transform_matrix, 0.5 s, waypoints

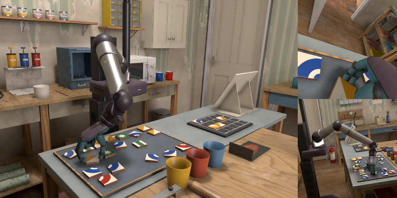R 522 -451 883, 0 -1 -100, -45 -89 1, 43, tips 15 17 124, 24 75 125, 7 75 125, -10 40 62, -21 39 56. Base. Camera 1239 -850 1311, -71 66 -24, 68 73 3
matrix: 0.895 -0.446 -0.004 0.522 -0.446 -0.895 -0.005 -0.451 -0.001 0.006 -1.000 0.883; gripper: 0.043; thumb: 0.015 0.017 0.124; index: 0.024 0.075 0.125; middle: 0.007 0.075 0.125; ring: -0.010 0.040 0.062; little: -0.021 0.039 0.056
base: 0.000 0.000 0.000

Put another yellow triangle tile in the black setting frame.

matrix: 0.969 -0.249 -0.015 0.537 -0.249 -0.968 -0.014 -0.392 -0.011 0.018 -1.000 0.922; gripper: 0.028; thumb: 0.016 0.028 0.123; index: 0.024 0.069 0.125; middle: 0.007 0.069 0.124; ring: -0.010 0.041 0.057; little: -0.021 0.040 0.053
